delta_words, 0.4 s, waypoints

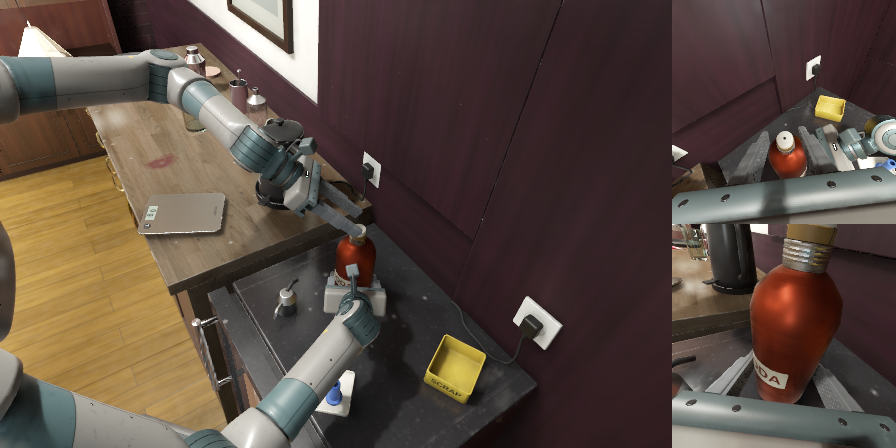R 77 805 680, 3 51 86, 100 0 -4, 89. L 67 607 674, 77 63 -4, -5 0 -100, 53. Base. Camera 855, 3 68 74, 100 -4 0

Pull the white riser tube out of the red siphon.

R right 0 tipaway 0 close 10 L right 11 down 14 near 1 tipaway 0 B500500500
